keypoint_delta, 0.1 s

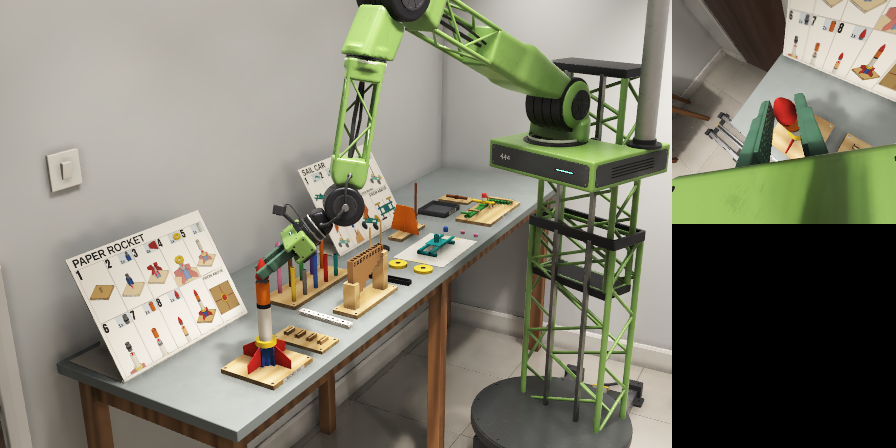R -188 642 1577, -79 60 -14, -18 0 98, 27. Base. Camera 874, -1 32 95, 100 3 0

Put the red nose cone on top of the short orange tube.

R500506499499500504500500496 B500500500
